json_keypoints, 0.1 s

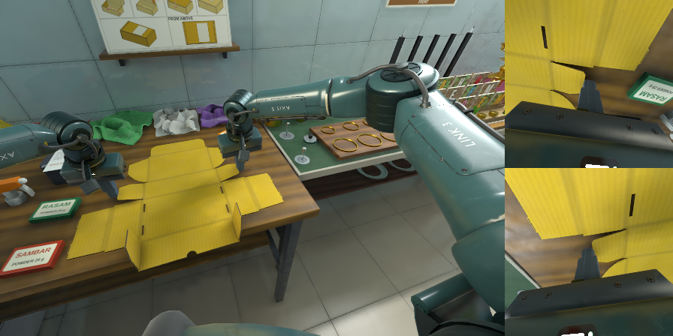R 596 -157 26, 18 -2 -98, -4 100 -2, 0. L 599 191 27, 19 3 -98, 6 100 4, 0. Base. Camera 109 -28 438, 72 -25 -64, -33 -95 0
{"right": {"points": [574.8, -154.8, 143.9, 596.8, -166.7, 26.1, 596.0, -146.7, 25.7]}, "left": {"points": [576.6, 187.9, 144.6, 600.0, 200.9, 27.2, 598.8, 180.9, 26.5]}, "base": [0.0, 0.0, 0.000]}

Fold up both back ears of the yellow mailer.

{"right": {"points": [561.5, -152.7, 152.1, 593.3, -155.4, 36.0, 593.3, -135.2, 37.3]}, "left": {"points": [562.9, 185.8, 152.7, 596.2, 189.0, 37.0, 595.8, 169.0, 38.1]}, "base": [0.1, -0.1, 0.000]}
